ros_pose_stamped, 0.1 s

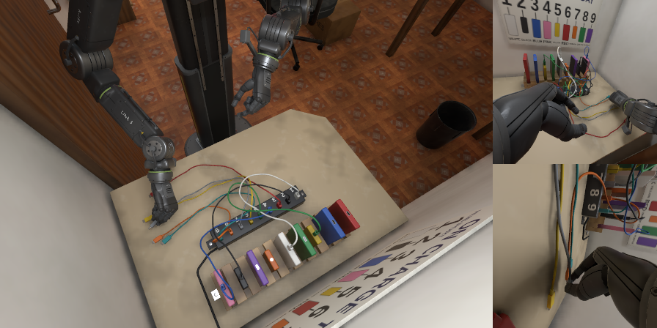R 393 -442 27, 19 -77 -61, 97 23 0, 0, tips 12 30 105, 13 47 106, 5 38 55, -9 36 48, -18 34 44. L 314 -116 204, -19 -72 -66, -98 16 10, 10, tips 13 -23 104, 13 -56 105, 5 -36 62, -8 -34 55, -18 -33 50. Base. Camera 671 -340 759, -35 25 -90, 57 82 1
right_pose: {position: {x: 0.3932, y: -0.4418, z: 0.0273}, orientation: {x: 0.556, y: 0.703, z: -0.274, w: 0.348}}
right_gripper: {position: 0.0003}
right_thumb: {thumb_x: 0.0125, thumb_y: 0.0297, thumb_z: 0.1047}
right_index: {index_x: 0.0133, index_y: 0.0473, index_z: 0.1062}
right_middle: {middle_x: 0.0053, middle_y: 0.0377, middle_z: 0.0546}
right_ring: {ring_x: -0.0087, ring_y: 0.0357, ring_z: 0.0485}
right_little: {little_x: -0.0184, little_y: 0.0342, little_z: 0.0439}
left_pose: {position: {x: 0.3144, y: -0.1157, z: 0.2041}, orientation: {x: 0.605, y: -0.682, z: 0.228, w: 0.341}}
left_gripper: {position: 0.0105}
left_thumb: {thumb_x: 0.0125, thumb_y: -0.0229, thumb_z: 0.1044}
left_index: {index_x: 0.0128, index_y: -0.0560, index_z: 0.1054}
left_middle: {middle_x: 0.0049, middle_y: -0.0359, middle_z: 0.0620}
left_ring: {ring_x: -0.0082, ring_y: -0.0342, ring_z: 0.0554}
left_little: {little_x: -0.0183, little_y: -0.0331, little_z: 0.0502}
base: {forward: 0.0000, left: 0.0000, turn_left: 0.000}

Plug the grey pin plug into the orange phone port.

right_pose: {position: {x: 0.3935, y: -0.4419, z: 0.0343}, orientation: {x: 0.562, y: 0.699, z: -0.268, w: 0.352}}
right_gripper: {position: 0.0000}
right_thumb: {thumb_x: 0.0139, thumb_y: 0.0378, thumb_z: 0.1026}
right_index: {index_x: 0.0143, index_y: 0.0388, index_z: 0.1033}
right_middle: {middle_x: 0.0053, middle_y: 0.0377, middle_z: 0.0549}
right_ring: {ring_x: -0.0082, ring_y: 0.0350, ring_z: 0.0486}
right_little: {little_x: -0.0183, little_y: 0.0340, little_z: 0.0442}
left_pose: {position: {x: 0.3141, y: -0.1157, z: 0.2039}, orientation: {x: 0.605, y: -0.682, z: 0.229, w: 0.341}}
left_gripper: {position: 0.0104}
left_index: {index_x: 0.0122, index_y: -0.0557, index_z: 0.1055}
left_middle: {middle_x: 0.0047, middle_y: -0.0362, middle_z: 0.0622}
left_ring: {ring_x: -0.0082, ring_y: -0.0342, ring_z: 0.0551}
left_little: {little_x: -0.0180, little_y: -0.0331, little_z: 0.0494}
base: {forward: 0.0001, left: -0.0001, turn_left: 0.000}
